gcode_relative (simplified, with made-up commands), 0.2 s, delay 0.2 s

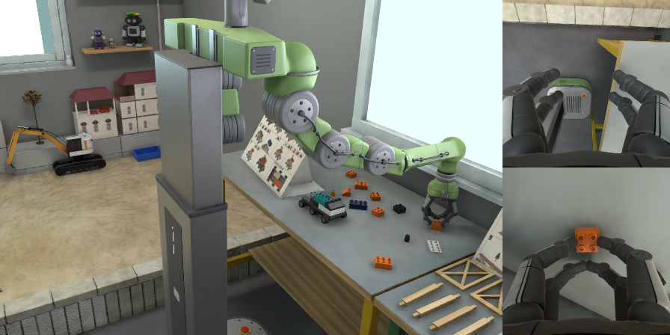R 666 -259 24, 0 0 -100, -68 73 0, 25, tips 19 -19 147, 18 22 146, -18 5 141, -18 -5 141. L 147 593 59, 0 0 -100, 100 1 0, 72, tips 18 44 147, 18 -44 146, -18 -43 147, -18 43 147. Base. Camera -559 -1125 798, 46 79 -40, 87 -49 2

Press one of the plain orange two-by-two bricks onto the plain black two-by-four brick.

T1 G91 G1 X-14.6 Y14.8 Z13.5 A-0.1 B0.1 C-4.3 S9.7
T2 G91 G1 X0.3 Y0.0 Z-0.1 A0.0 B0.0 C0.0 S71.8
